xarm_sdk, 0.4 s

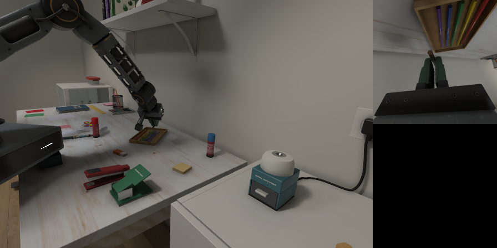R 428 466 101, 6 62 -78, -100 9 -1, 7. Camera 654 -397 365, -9 95 -29, 99 11 4
arm.set_servo_cartesian([428.3, 465.9, 101.0, -179.4, 38.7, -95.0])
arm.set_gripper_position(61)

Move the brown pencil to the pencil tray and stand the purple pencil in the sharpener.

arm.set_servo_cartesian([429.4, 471.8, 68.0, -179.2, 26.4, -94.7])
arm.set_gripper_position(0)
